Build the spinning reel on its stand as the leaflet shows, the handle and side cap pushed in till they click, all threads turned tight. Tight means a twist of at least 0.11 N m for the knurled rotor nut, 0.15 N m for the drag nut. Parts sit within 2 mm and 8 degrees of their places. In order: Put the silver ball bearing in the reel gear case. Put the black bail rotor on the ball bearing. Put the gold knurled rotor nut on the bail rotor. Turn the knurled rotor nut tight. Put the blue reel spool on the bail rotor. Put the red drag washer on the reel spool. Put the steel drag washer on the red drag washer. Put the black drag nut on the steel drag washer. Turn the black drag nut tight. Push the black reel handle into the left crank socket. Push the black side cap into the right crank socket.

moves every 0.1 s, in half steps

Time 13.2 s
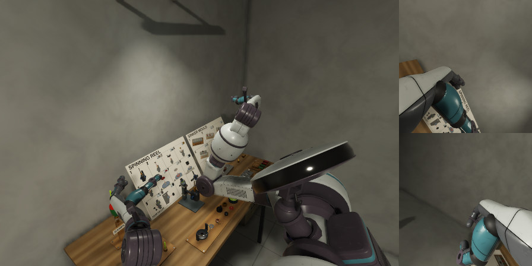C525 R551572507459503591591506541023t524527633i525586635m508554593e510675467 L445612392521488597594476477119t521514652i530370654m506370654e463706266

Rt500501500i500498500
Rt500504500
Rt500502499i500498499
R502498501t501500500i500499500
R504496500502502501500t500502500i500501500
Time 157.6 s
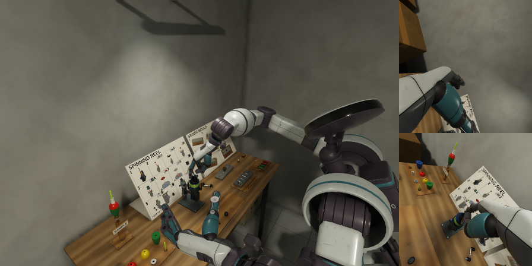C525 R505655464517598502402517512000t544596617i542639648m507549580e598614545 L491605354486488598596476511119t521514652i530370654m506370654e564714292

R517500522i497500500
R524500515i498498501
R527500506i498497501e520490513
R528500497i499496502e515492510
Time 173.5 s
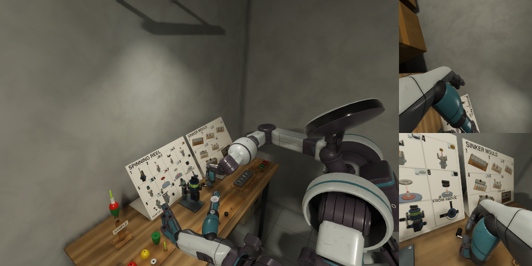C525 R507699499465594500493497600006t524539633i527576635m509554593e608646553 L491605354486488598597476511119t521514652i530370654m506370654e565714293

hold
hold
hold
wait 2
R500504500
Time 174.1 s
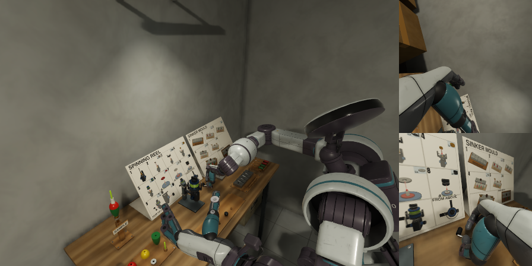C525 R507700499466594500493497600006t524539633i527576635m509554593e607647553 L491605354486488598597476511119t521514652i530370654m506370654e565714293

R500510500
R500518500
R500524500
R500526500e498508496
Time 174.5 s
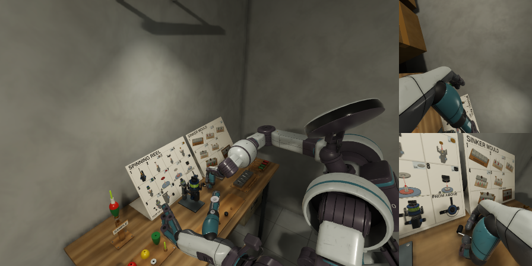C525 R507703499466594500493497600006t524539633i527576635m509554593e608649553 L491605354486488598597476511119t521514652i530370654m506370654e565714293

R500524500
R500516500
R500512500
hold
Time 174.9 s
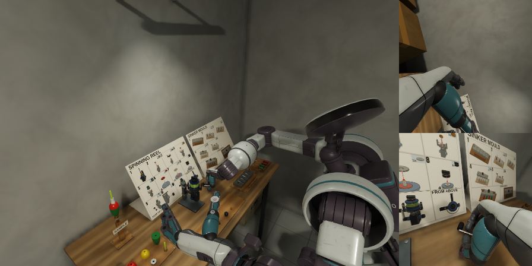C525 R507706499466594500493497600006t524539633i527576635m509554593e608650552 L491605354486488598597476511119t521514652i530370654m506370654e565714293

hold
Rt500502500i500499500
Rt500505500i500495500
hold
Rt500504500i501495500
Rt500503500i501495500
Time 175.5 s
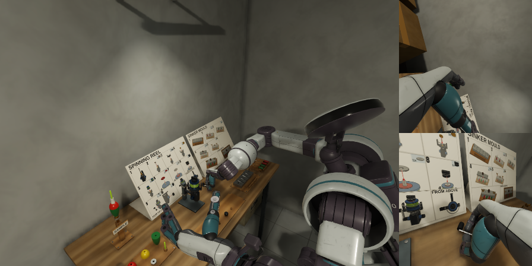C525 R507706499466594500493497600000t524544633i527572635m509554593e608650552 L491605354486488598597476511119t521514652i530370654m506370654e565714293

Ri501495500
Rt499503500i500495500
Rt500499500i500499500
Rt500501499i500499499m500500499
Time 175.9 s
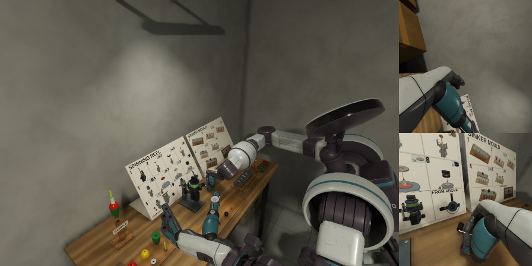C525 R507706499466594500493497600000t524545633i527568636m509554593e608650552 L491605354486488598597476511119t521514652i530370654m506370654e565714293

Rt501503498i501497497m500499496
Rt501505498i501496497
Rm500500496
Ri500496499m500500496
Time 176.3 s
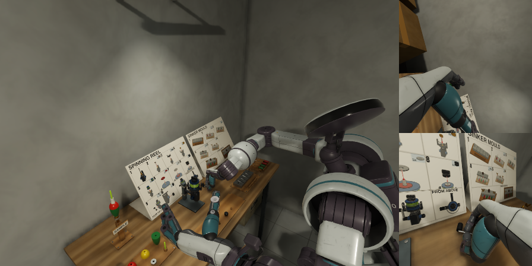C525 R507706499466594500493497600000t525547632i528567634m509554588e608650552 L491605354486488598597476511119t521514652i530370654m506370654e565714293

Rm500500496
Rt500503499m500500496
Rt500501500i500498499m500500496
Ri500499499m500501497
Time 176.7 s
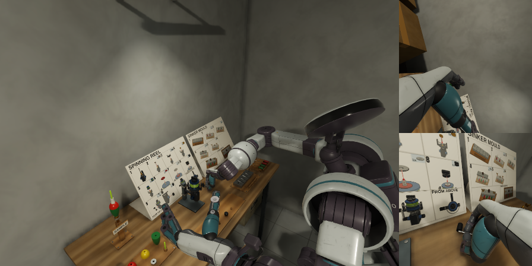C525 R507706499466594500493497600000t524546633i528567635m509554583e608650552 L491605354486488598597476511119t521514652i530370654m506370654e565714293

Rm500501499
Rm500501501
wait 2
R500492500
R500484500
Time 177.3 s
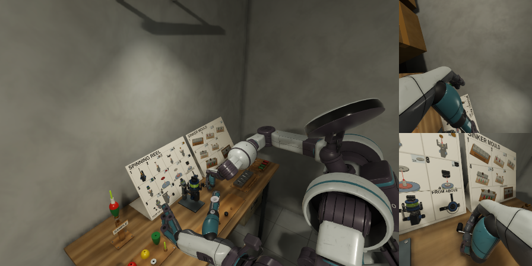C525 R507706499466594500493497600000t524546633i527568635m509555583e608650552 L491605354486488598597476511119t521514652i530370654m506370654e565714293

R499480502502494501500
R502484501502484501500
R502490501500472500500e531480522
R501496503498464499500t500502499i500497499e540480526
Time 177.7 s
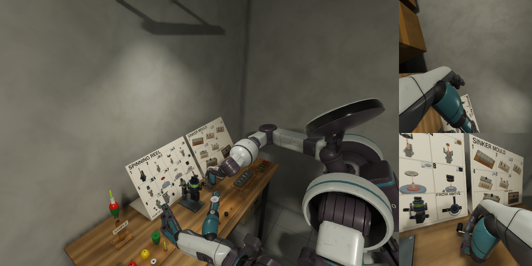C525 R507703499466594497480496598000t524546633i527568635m509555583e611647555 L491605354486488598597476511119t521514652i530370654m506370654e565714293

R500498504498460499500
R502500504500460500500
R503500502499460502500t501503499m500500499e554486530
R502500501499458502500t501504498i501496498m500500497
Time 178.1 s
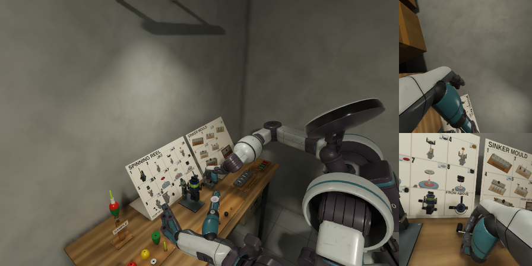C525 R507703499468594488454496589000t524546633i527567635m509555582e620645560 L491605354486488598597476511119t521514652i530370654m506370654e565714293

R501498503497458501500
R501500503497458501500t501505498i501495497m500501497
R500498504497460501500e549492520
R501500503499460502500i501495498
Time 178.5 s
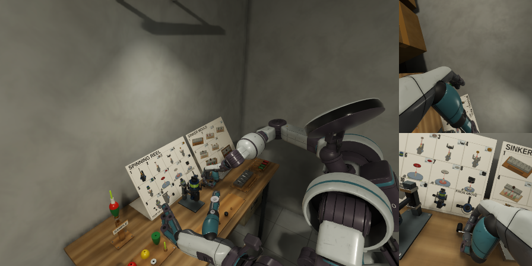C525 R507703499474594479431497572000t524546632i528567635m509556579e629643564 L491605354486488598597476511119t521514652i530370654m506370654e565714293

R499498502499460502500e540484516
R499502502497458501500
R498498503497458501500
R500500504497458501500
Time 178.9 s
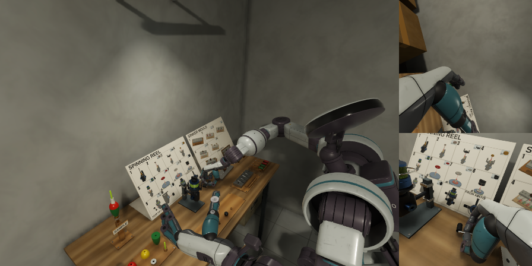C525 R507703499481594472413497550000t524546633i528567635m509556579e636640567 L491605354486488598597476511119t521514652i530370654m506370654e565714293

R500498504499460502500
R498498503499460502500e517480506
R497500501497460501500
R499500502498458499500
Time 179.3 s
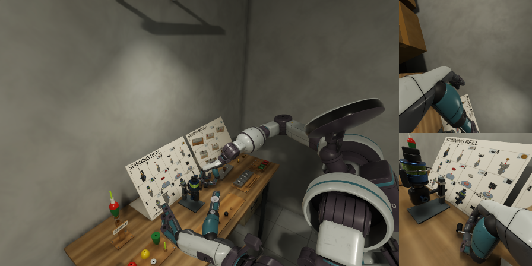C525 R507703499489594468403497524000t524546633i528567635m509556579e639637568 L491605354486488598597476511119t521514652i530370654m506370654e565714293

R498500503498460499500
R498500503497462501500
R497508501497470501500
R497512501499480502500e494500498
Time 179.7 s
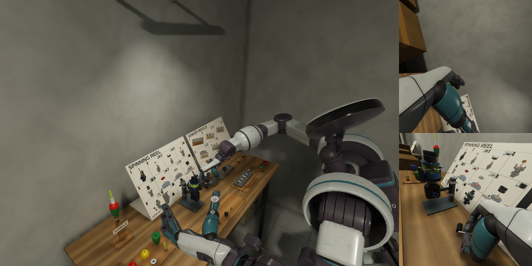C525 R507704499497594466400496500000t524546633i528567635m509556579e638635568 L491605354486488598597476511119t521514652i530370654m506370654e565714293

R500518500500490500500
R500518500t501504499i500496498
Rt501502500i500498499
R500504500498500499500m500499502
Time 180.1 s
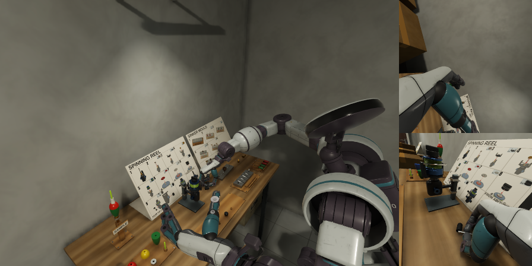C525 R507706499498594466400496497000t524546633i528567635m509556579e637636568 L491605354486488598597476511119t521514652i530370654m506370654e565714293

Rm500499503
Rm500499503
Rm500500502
Rt500501499i500499499m500500501
Rt500499500i500499500m500500499
Ri500501500
hold
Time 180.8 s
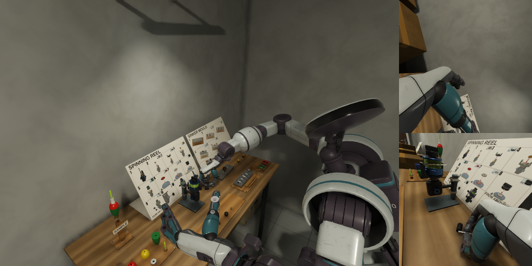C525 R507706499498594465400497497000t524545633i527568636m509555581e637636568 L491605354486488598597476511119t521514652i530370654m506370654e565714293

Rt500499500i500501500
Rt500498500i500501500
Rt500494501i499506500
R500502500t500491501i499510499m500499505
Rt500490501i499507500m500500507
Rt500492501m500500508
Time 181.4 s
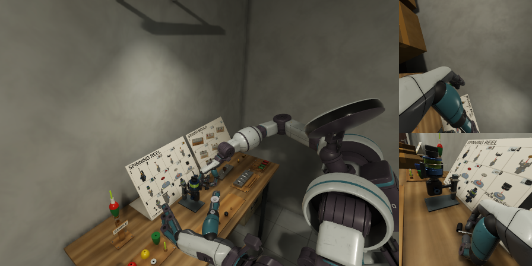C525 R507706499498594465400497497007t525539632i526577635m509554586e637636568 L491605354486488598597476511119t521514652i530370654m506370654e565714293

R500498500t499494501m500500506
R500492500i500499500m500500504
R500480500t499498501m500500503
R500468500t500503500
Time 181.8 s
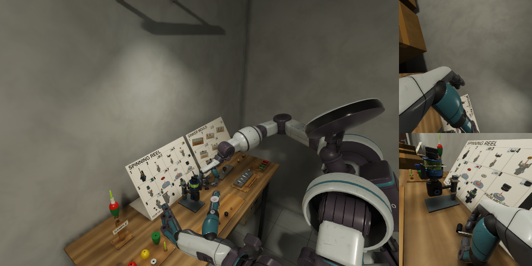C525 R507705499498594465400497497012t524533633i526577636m509554592e637635568 L491605354486488598596476511119t521514652i530370654m506370654e565714293

R498466499t500506500
R497476501
R497486501t500504500
hold
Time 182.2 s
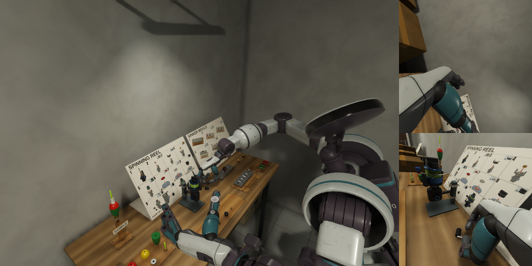C525 R507699499498594465400497497006t524539634i526577635m509554593e638633568 L491605354486488598597476511119t521514652i530370654m506370654e565714293

hold
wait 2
Rt500496505i498506507
Rt500482516i496522517
Rt501464519i496540517
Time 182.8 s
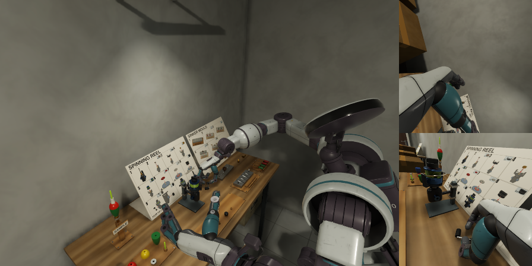C525 R507699499498594465400497497016t524534641i524586645m509554593e638633568 L491605354486488598597476511119t521514652i530370654m506370654e565714293

Rt500457512i498539509
Rt499468503i499529500
Rt497483499i500513498
Rt497492499
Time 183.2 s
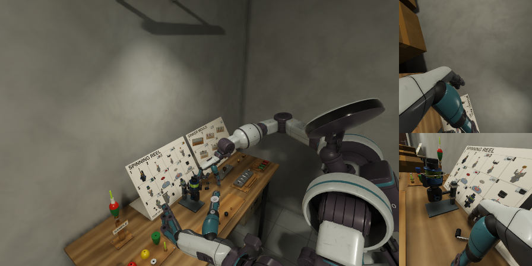C525 R507699499498594465400497497081t523490653i521629653m509554593e638633568 L491605354486488598597476511119t521514652i530370654m506370654e565714293

hold
R500500500502500501500t500505501i500498501
R501498498506500502500t500509501i500495502e500486500
R501496498511500502500t500511501i500492502e492478497
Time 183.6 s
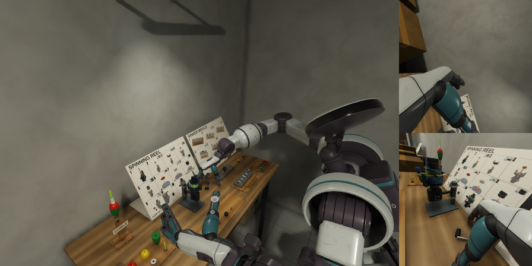C525 R507699499498594467400496497077t522493653i522627654m509554593e638632568 L491605354486488598597476511119t521514652i530370654m506370654e565714293

R502492497515500502500t500511500i500491501
R502496497521500501500t500511500i500490500
R500494496522500502500t500510500i500490500
R500494496524500503500t500510500i500490500
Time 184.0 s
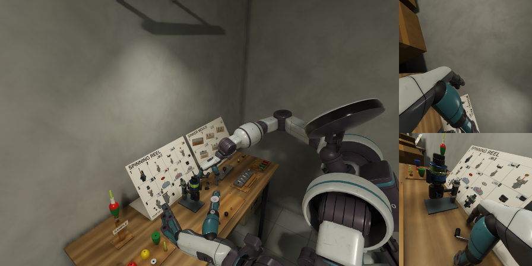C525 R507698499496598479400495497057t522506653i522613655m509554593e636628567 L491605354486488598597476511119t521514652i530370654m506370654e565714292

R500494496524500503500t500511500i500490500
R500496496524500503500t500510500i500490500
R502496494522500502500t500509500i500490500
R500496496522500502500t500508500i500490500
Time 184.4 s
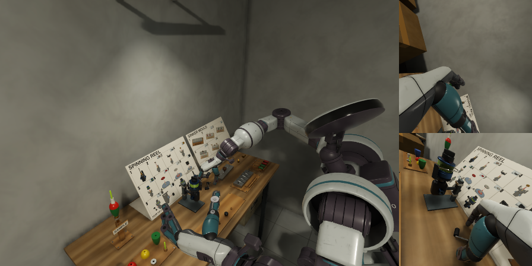C525 R507697499493600495400493496038t521519653i522600655m509554593e633625566 L491605354486488598597476511119t521514652i530370654m506370654e565714292

R500496496522502502500t500508500i500489500
R500496496522502502500t500509500i501489500e479484492
R502496494524500503500t500509500i501489500
R502496494524500503500t500510500i501489500
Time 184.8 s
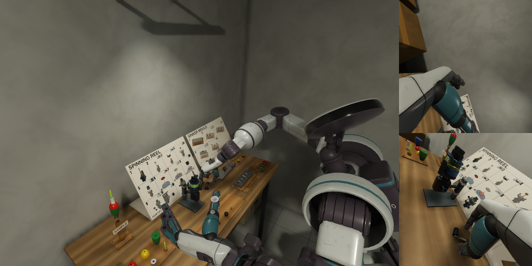C525 R507697498491599510400492496021t521529654i522587655m509554593e629622564 L491605354486488598597476511119t521514652i530370654m506370654e565714292

R502498497522500502500t500510500i501494500
R500498496522500502500t500504500i501494500e478484490
R500498496522500502500t500504500
R500496496524500503500t500503499i500495499m500500499
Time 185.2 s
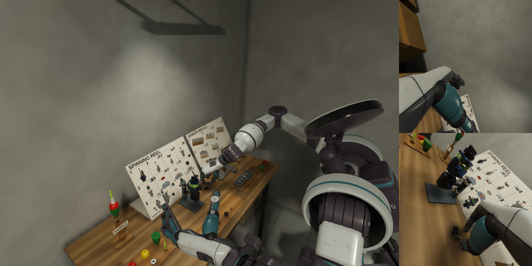C525 R507696498489596525401490494009t521537654i524578655m509554593e624620562 L491605354486488598596476511119t521514652i530370654m506370654e564714292

R500496496524500503500t500502500i500499500m499500500
R502498497522500502500
R502498497522502502500m500500501
R500498496522502502500e470486483
